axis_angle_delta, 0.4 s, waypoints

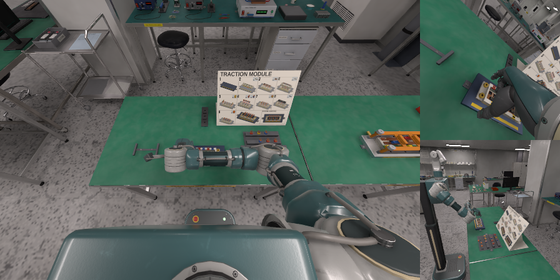R 397 129 69, 1 0 -100, 100 2 1, 60, tips 15 -4 124, 15 100 125, 6 44 75, -10 41 66, -22 39 59. Base. Head 0 60. Camera 119 -1 689, 50 0 -87, 0 -100 0

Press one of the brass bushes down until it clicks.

position: 0.5 0.1 0.0; gripper: 3.4; thumb: 0.1 1.8 -1.6; index: 0.1 -2.1 -1.8; middle: 0.0 -0.1 -0.1; ring: 0.0 0.0 0.0; little: 0.0 0.0 0.0
base: 0.0 0.0 0.0
